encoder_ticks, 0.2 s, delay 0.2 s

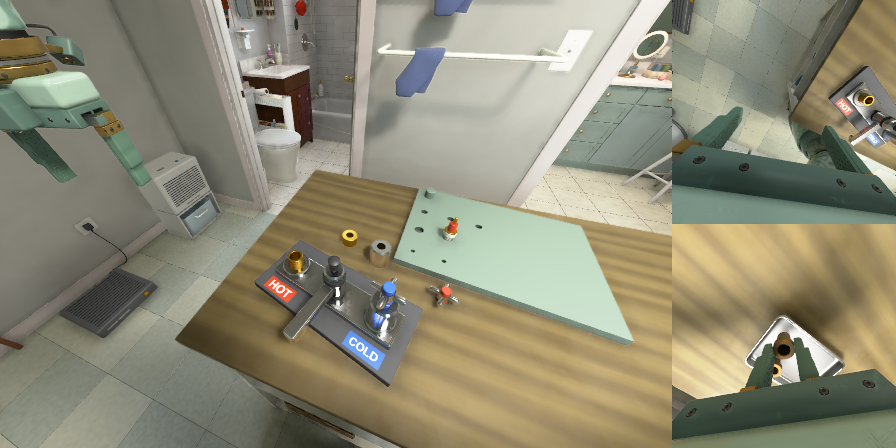R joints 125 84 -121 33 -115 107 -127, 311 -788 76, 2 2 -100, 67 -74 0, 28. L joints 150 64 -115 103 164 -134 87, 436 368 272, 0 0 -100, 0 -100 0, 110. Torso joints 261. Base. Camera 181 7 441, 73 6 -69, 8 -100 0
3470,3000,670,2429,735,3267,599,28,3757,2782,743,3215,3911,525,3033,110,261,0,0,2048

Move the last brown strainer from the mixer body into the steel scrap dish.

3421,2965,664,2356,793,3252,564,0,3757,2781,743,3215,3912,525,3033,110,261,0,0,2048
